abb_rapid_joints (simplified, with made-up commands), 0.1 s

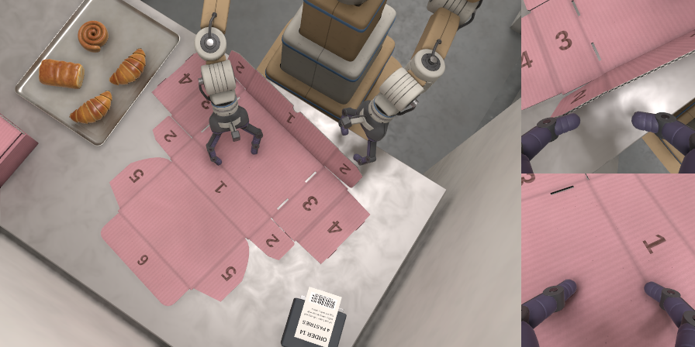R joints 39 -10 -22 32 -23 -37 87, 523 -16 16, 38 40 -84, 74 -67 1, 75, tips 0 -43 142, 0 49 146. L joints -6 -8 4 111 -22 -82 68, 373 207 68, 38 -15 -91, -59 -80 -12, 51, tips 0 32 130, 0 -36 133. Torso joints 667. Base. Camera 780 220 1360, -18 -12 -98, -53 85 -1
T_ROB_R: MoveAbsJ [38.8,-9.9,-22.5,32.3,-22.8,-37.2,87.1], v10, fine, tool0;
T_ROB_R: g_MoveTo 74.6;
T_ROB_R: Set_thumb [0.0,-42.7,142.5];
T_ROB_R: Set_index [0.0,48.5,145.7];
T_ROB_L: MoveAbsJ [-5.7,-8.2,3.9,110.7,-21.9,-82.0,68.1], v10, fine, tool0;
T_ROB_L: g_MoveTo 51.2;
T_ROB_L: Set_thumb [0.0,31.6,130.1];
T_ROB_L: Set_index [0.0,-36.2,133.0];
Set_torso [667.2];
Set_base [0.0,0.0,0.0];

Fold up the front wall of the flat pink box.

T_ROB_R: MoveAbsJ [39.6,-10.5,-22.6,28.6,-22.0,-35.4,85.9], v150, fine, tool0;
T_ROB_R: g_MoveTo 59.5;
T_ROB_R: Set_thumb [0.0,-42.3,143.3];
T_ROB_R: Set_index [0.0,43.2,146.6];
T_ROB_L: MoveAbsJ [-2.7,-7.8,1.7,109.4,-29.4,-84.2,58.3], v150, fine, tool0;
T_ROB_L: g_MoveTo 45.4;
T_ROB_L: Set_thumb [0.0,30.8,130.2];
T_ROB_L: Set_index [0.0,-30.7,130.4];
Set_base [-0.2,0.1,0.0];
